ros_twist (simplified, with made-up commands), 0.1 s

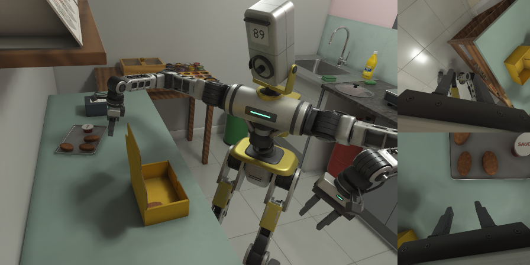R 279 -585 106, 14 -13 -98, -70 -71 0, 48. L 389 270 185, 13 -38 -92, -3 -93 38, 44. Base. Camera 1043 261 742, -76 -41 -49, -51 86 7

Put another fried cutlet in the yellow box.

right_twist: {linear: {x: -0.043, y: -0.255, z: -0.036}, angular: {x: -0.12, y: -0.08, z: -0.10}}
right_gripper: {position: 0.048}
left_twist: {linear: {x: 0.000, y: 0.000, z: 0.000}, angular: {x: 0.00, y: 0.00, z: 0.00}}
left_gripper: {position: 0.044}
cmd_vel: {linear: {x: 0.000, y: 0.000}, angular: {z: 0.00}}
